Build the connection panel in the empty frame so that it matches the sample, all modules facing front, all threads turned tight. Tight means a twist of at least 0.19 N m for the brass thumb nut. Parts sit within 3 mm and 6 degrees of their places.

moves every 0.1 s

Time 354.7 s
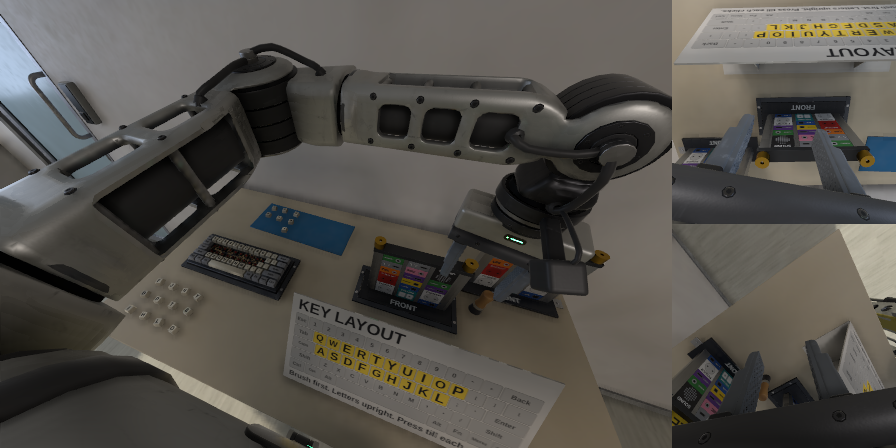C545 R611575262500600500437500423044e624529191 L548570293501600500417500555060e480519318 E519545

hold
hold
hold
hold
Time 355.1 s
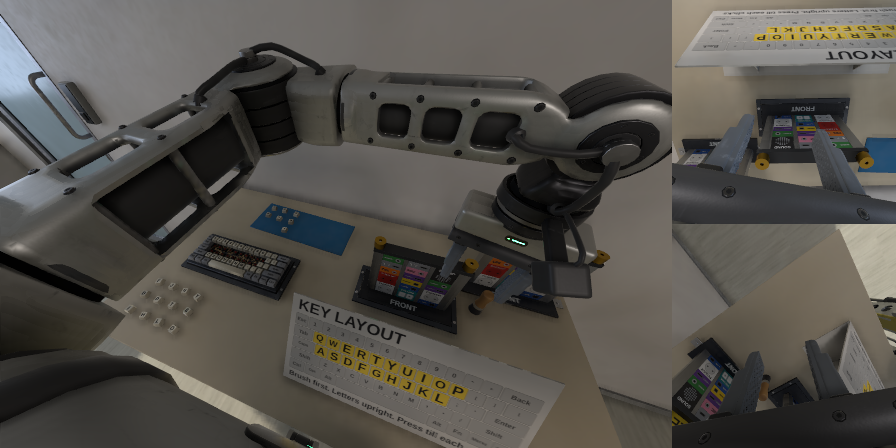C545 R611575262500600500437500423044e624529191 L548570293500600500416500555060e480519318 E519545

hold
hold
hold
hold
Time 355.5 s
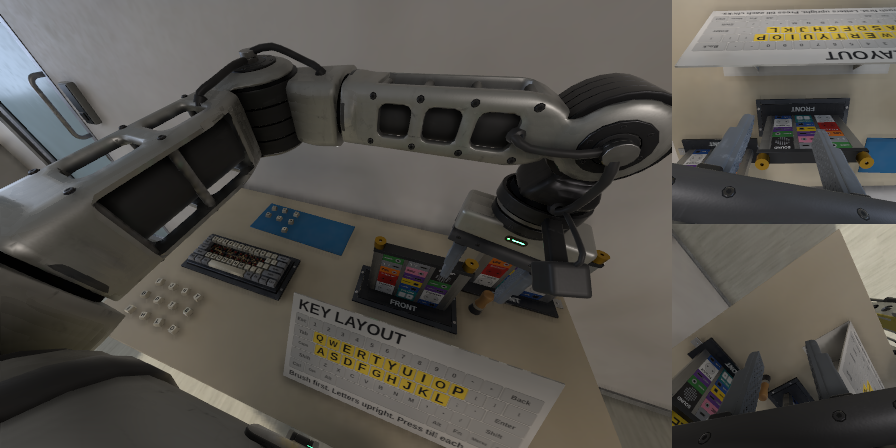C545 R611575262500600500437500422044e624529191 L548570293500600500417500555060e480519318 E519545

done
